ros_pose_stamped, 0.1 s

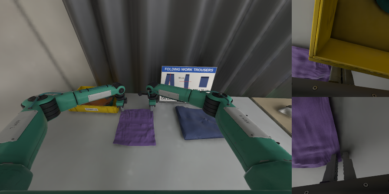R 674 -46 13, -5 0 -100, 100 1 -5, 11. L 666 187 14, -5 0 -100, 100 1 -5, 1. Base. Head 0 42. Camera 139 1 628, 74 0 -67, 0 -100 0
right_pose: {position: {x: 0.6736, y: -0.0462, z: 0.0132}, orientation: {x: -0.702, y: -0.712, z: 0.019, w: 0.020}}
right_gripper: {position: 0.0113}
left_pose: {position: {x: 0.6663, y: 0.1869, z: 0.0135}, orientation: {x: -0.705, y: -0.709, z: 0.019, w: 0.016}}
left_gripper: {position: 0.0007}
base: {forward: 0.0000, left: 0.0000, turn_left: 0.000}
head: {pan: -0.001, tilt: 0.733}

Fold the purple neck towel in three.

right_pose: {position: {x: 0.6718, y: -0.0467, z: 0.0150}, orientation: {x: -0.702, y: -0.712, z: 0.016, w: 0.017}}
right_gripper: {position: 0.0284}
left_pose: {position: {x: 0.6645, y: 0.1863, z: 0.0152}, orientation: {x: -0.704, y: -0.709, z: 0.019, w: 0.016}}
left_gripper: {position: 0.0277}
base: {forward: 0.0001, left: 0.0000, turn_left: 0.000}
